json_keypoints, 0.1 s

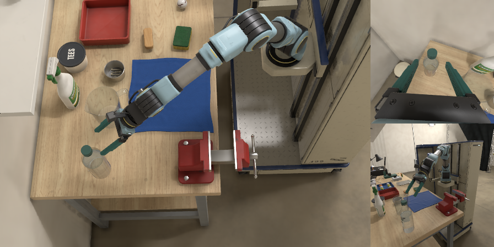R 583 -778 250, 23 -73 -64, -96 -29 0, 72. Camera 1110 -424 1612, -39 -6 -92, 1 100 -6
{"arm": {"points": [555.5, -690.7, 327.7, 626.6, -765.0, 250.6, 538.7, -792.0, 250.4]}}

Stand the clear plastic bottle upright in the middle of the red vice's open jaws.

{"arm": {"points": [566.0, -723.2, 310.6, 633.6, -798.6, 233.6, 552.9, -823.4, 233.2]}}
